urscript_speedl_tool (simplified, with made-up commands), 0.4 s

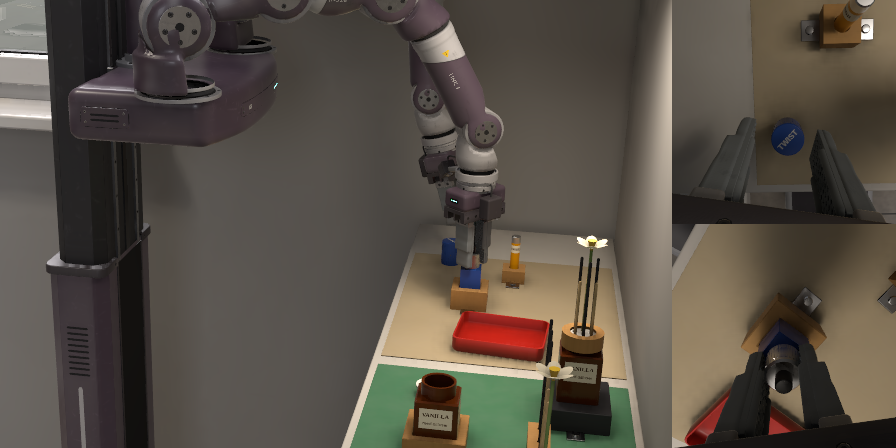R 242 658 1755, 1 100 0, 78 -1 62, 26. L 238 644 1952, 27 96 -4, -37 6 -93, 45. Base. Camera 1596, 1 33 95, 100 -2 0

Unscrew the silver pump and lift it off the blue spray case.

right: speedl(in_tool([0.001, 0.001, -0.001, 0.00, 0.00, -2.09]), a=5)
right: rq_move(255)
left: speedl(in_tool([0.028, -0.013, -0.042, 0.13, 0.53, -0.02]), a=5)
left: rq_move(132)
set_base([0.000, 0.000, 0.000])
